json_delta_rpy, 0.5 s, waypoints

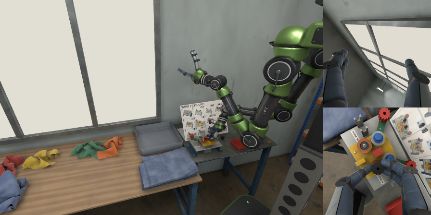R 431 149 136, 33 17 -93, 70 -70 12, 20, tips 0 -19 145, 12 17 146, -12 18 146. L 561 326 688, 77 16 62, 60 13 -79, 126, tips 0 75 145, 12 -74 147, -12 -74 147. Base. Camera -218 1068 924, 72 -52 -45, -58 -81 -1

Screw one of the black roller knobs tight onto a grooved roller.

{"right": {"position": {"x": 1.0, "y": 1.1, "z": -0.8}, "rotation": {"roll": 0.2, "pitch": 0.2, "yaw": -37.9}, "grip": 0.05, "thumb": {"thumb_x": 0.0, "thumb_y": 0.6, "thumb_z": -0.3}, "middle": {"middle_x": 0.0, "middle_y": -0.3, "middle_z": 0.1}}, "left": {"position": {"x": -0.1, "y": 0.0, "z": 0.1}, "index": {"index_x": 0.0, "index_y": -0.1, "index_z": 0.0}, "middle": {"middle_x": 0.0, "middle_y": -0.1, "middle_z": 0.0}}, "base": {"forward": 0.0, "left": -0.1, "turn_left": 0.0}}
